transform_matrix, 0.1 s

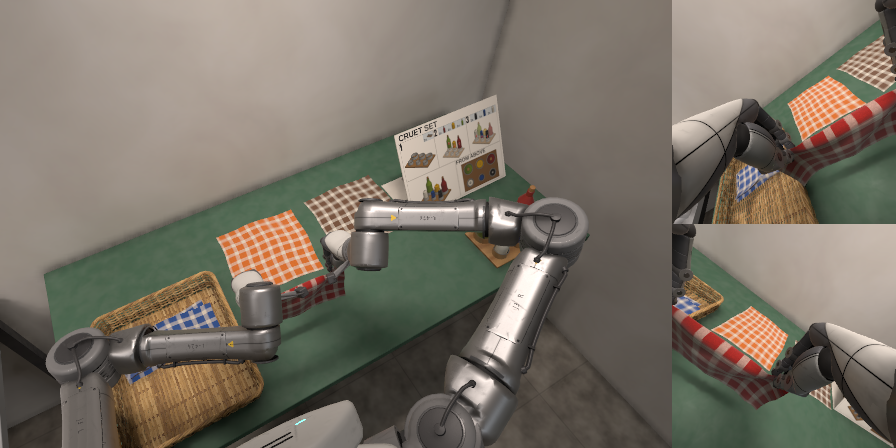R 574 -244 242, 5 1 -100, 99 15 5, 0, tips 17 42 135, 26 54 136, 7 54 136, -12 51 131. L 546 -43 242, 5 1 -100, -99 -15 -5, 0, tips 18 -44 134, 25 -57 136, 6 -59 136, -11 -52 131. Base. Camera 1 -39 1165, 59 -22 -78, -36 -93 -1
right matrix: -0.152 0.987 0.051 0.574 0.988 0.151 0.014 -0.244 0.006 0.053 -0.999 0.242; gripper: 0.000; thumb: 0.017 0.042 0.135; index: 0.026 0.054 0.136; middle: 0.007 0.054 0.136; ring: -0.012 0.051 0.131
left matrix: 0.149 -0.987 0.052 0.546 -0.989 -0.149 0.010 -0.043 -0.002 -0.053 -0.999 0.242; gripper: 0.000; thumb: 0.018 -0.044 0.134; index: 0.025 -0.057 0.136; middle: 0.006 -0.059 0.136; ring: -0.011 -0.052 0.131
base: 0.000 0.000 0.000

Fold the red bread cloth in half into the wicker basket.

right matrix: -0.152 0.987 0.051 0.587 0.988 0.151 0.014 -0.211 0.006 0.052 -0.999 0.251; thumb: 0.019 0.061 0.128; index: 0.022 0.042 0.131; middle: 0.006 0.048 0.133; ring: -0.012 0.051 0.132
left matrix: 0.149 -0.988 0.049 0.558 -0.989 -0.149 0.010 -0.011 -0.003 -0.050 -0.999 0.250; thumb: 0.018 -0.059 0.128; index: 0.023 -0.047 0.132; middle: 0.006 -0.053 0.132
